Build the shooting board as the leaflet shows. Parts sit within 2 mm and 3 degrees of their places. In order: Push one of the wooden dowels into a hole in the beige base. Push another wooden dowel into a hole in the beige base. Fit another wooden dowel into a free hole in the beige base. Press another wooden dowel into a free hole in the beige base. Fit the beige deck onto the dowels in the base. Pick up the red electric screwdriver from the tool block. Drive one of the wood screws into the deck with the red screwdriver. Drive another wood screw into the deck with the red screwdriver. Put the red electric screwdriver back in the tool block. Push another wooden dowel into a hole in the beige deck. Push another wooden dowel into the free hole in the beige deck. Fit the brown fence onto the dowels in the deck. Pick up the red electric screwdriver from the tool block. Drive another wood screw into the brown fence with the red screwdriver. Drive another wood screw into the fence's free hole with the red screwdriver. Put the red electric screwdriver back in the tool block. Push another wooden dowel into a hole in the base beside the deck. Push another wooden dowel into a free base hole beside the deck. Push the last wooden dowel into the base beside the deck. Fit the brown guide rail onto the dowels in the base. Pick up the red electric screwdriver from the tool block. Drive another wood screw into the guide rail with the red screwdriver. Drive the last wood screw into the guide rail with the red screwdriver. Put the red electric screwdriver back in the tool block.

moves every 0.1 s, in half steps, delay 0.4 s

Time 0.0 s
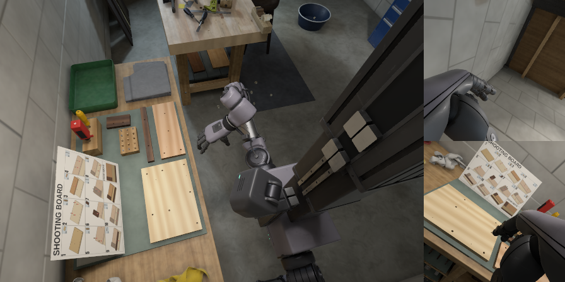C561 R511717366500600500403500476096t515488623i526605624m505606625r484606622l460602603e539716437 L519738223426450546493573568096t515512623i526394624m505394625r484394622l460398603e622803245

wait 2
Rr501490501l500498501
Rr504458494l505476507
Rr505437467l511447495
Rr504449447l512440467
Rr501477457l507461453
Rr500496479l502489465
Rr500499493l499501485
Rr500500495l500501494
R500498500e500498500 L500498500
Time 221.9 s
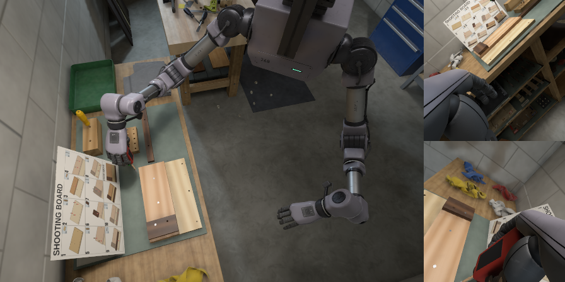C561 R426714351499600499498499400036t508524623i523572625m505576626r487575622l468568610e467694439 L589737301500600500600500507088t515505624i525402626m505402625r485401622l462406607e652705366

R562494412
R561496413
R562496416
R559494419
R551494428
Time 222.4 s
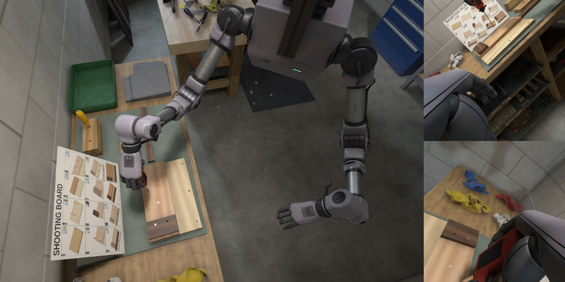C561 R443713327499600499498499400036t508524623i523572625m505576626r487575622l468568610e485697412 L589737301500600500600500507088t515505624i525402626m505402625r485401622l462406607e652705366

R540494445
R528496461
R519498474
hold
R502498497
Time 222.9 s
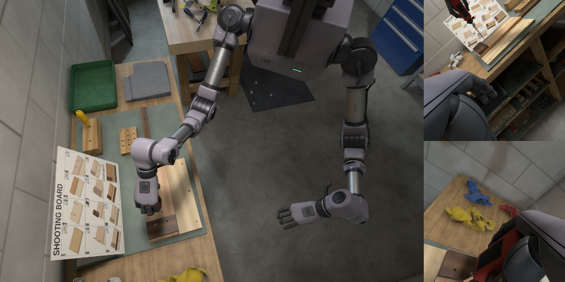C561 R459712305499600499498499400036t508524623i523572625m505576626r487575622l468568610e500690393 L589737301500600500600500507088t515505624i525402626m505402625r485401622l462406607e652705366

hold
hold
hold
R500506500
R501512498
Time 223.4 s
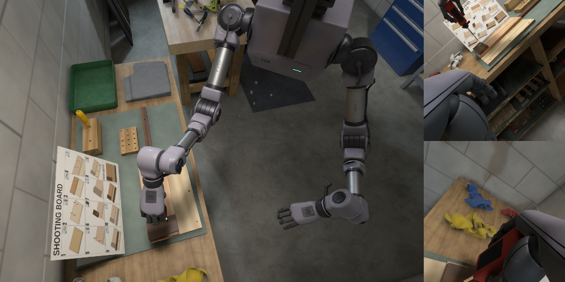C561 R464712299499600499498499400036t508524623i523572625m505576626r487575622l468568610e504687389 L589737301500600500600500507088t515505624i525402626m505402625r485401622l462406607e652705366

R501514498
R499510497497500501500
R498510499
R500508500
R500506500
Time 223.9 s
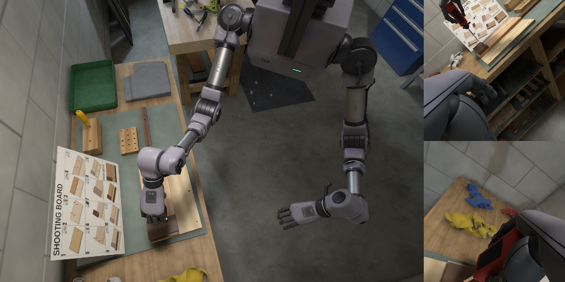C561 R464714299499600499498499400036t508524623i523572625m505576626r487575622l468568610e504688389 L589737301500600500600500507088t515505624i525402626m505402625r485401622l462406607e652705366

R500506500
hold
R498500499
hold
hold
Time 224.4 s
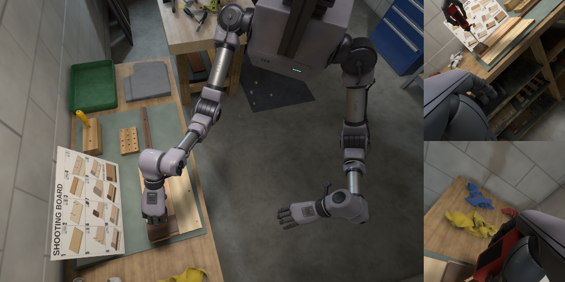C561 R464717299499600498498498400036t508524623i523572625m505576626r487575622l468568610e504689390 L589737301500600500600500507088t515505624i525402626m505402625r485401622l462406607e652705366

R500504500
R500510500
R502516501
R502516501
R502518504
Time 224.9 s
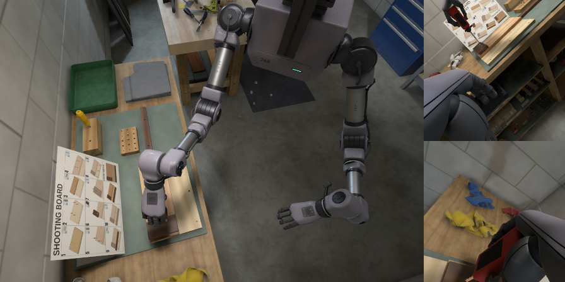C561 R464718299499600498498498400036t508524623i523572625m505576626r487575622l468568610e504689390 L589737301500600500600500507088t515505624i525402626m505402625r485401622l462406607e652705366

R503518507
R503522509
R503526509
R503526509
R505526508t511534489
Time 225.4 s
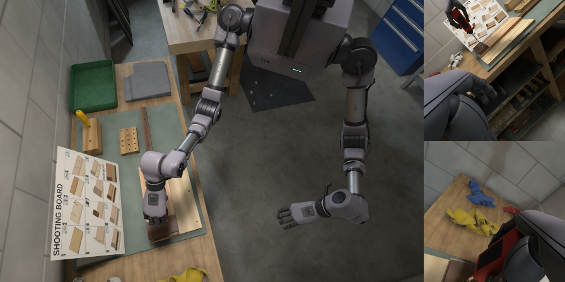C561 R464721299498600498498498400036t508524623i523572625m505576626r487575622l468568610e505690391 L589737301500600500600500507088t515505624i525402626m505402625r485401622l462406607e653704366

R505526508
R505528508
hold
R505528508504500498500
hold
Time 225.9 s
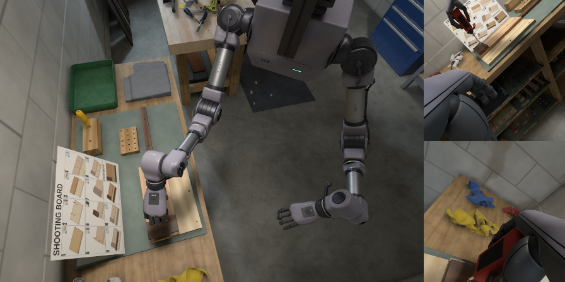C561 R464722300498600497498497400035t507523623i523572625m505575626r487575622l468568610e505691392 L589737301500600500600500507088t515505624i525402626m505402625r485401622l462406607e652704366

hold
R503528509
hold
R505528508
hold
